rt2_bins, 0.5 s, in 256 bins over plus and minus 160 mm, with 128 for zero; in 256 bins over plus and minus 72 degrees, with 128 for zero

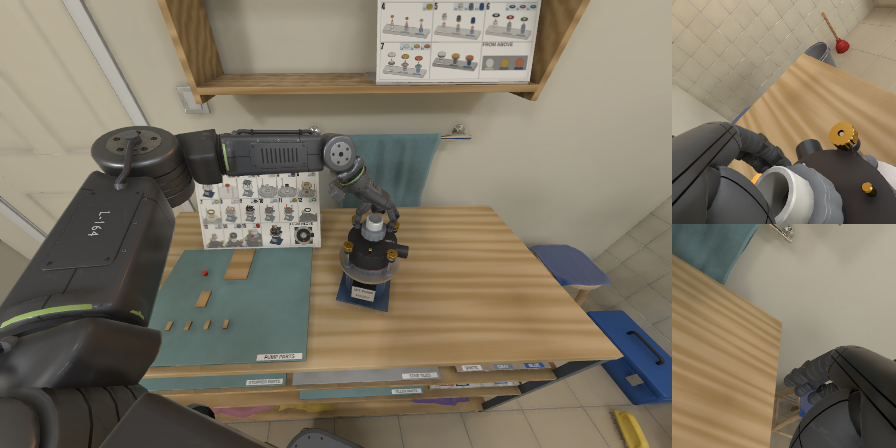R 419 -384 383, 0 0 -100, 100 0 0, 81, tips 13 -10 103, 18 89 104, 3 90 105, -11 90 102, -24 88 86. L 539 62 252, -1 1 -100, -27 96 2, 62, tips 13 -2 104, 20 -76 105, 5 -76 105, -8 -34 54, -18 -33 49. Base. Head 18 42. Camera 133 25 616, 71 23 -67, 31 -95 0

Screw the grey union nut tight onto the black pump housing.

0 128 128 128 128 128 128 0 128 128 128 128 128 128 128 128 128 128 128 128 128 128 128 128 128 128 128 128 216 60 128 128 128 128 128 128 128 128 128 128 128 128 128 128 129 128 128 128 128 128
